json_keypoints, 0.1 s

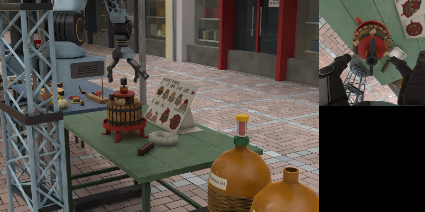R 563 405 324, 0 -1 -100, 75 -66 0, 113, tips 0 -72 176, 30 124 157, 0 64 178, -30 124 157. Camera -624 -1579 707, 57 79 -23, 81 -58 -1
{"arm": {"points": [563.1, 405.9, 443.6, 513.0, 449.2, 323.4, 612.6, 361.0, 323.8], "thumb": [0.0, -72.2, 176.2], "index": [30.3, 124.4, 157.3], "middle": [0.0, 64.1, 177.8], "ring": [-30.3, 124.3, 156.9]}}

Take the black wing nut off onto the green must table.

{"arm": {"points": [563.1, 405.9, 443.6, 519.4, 443.4, 323.4, 606.2, 366.7, 323.7], "thumb": [0.0, -64.1, 175.7], "index": [30.3, 125.0, 157.3], "middle": [0.0, 53.1, 177.9], "ring": [-30.3, 124.4, 156.8]}}
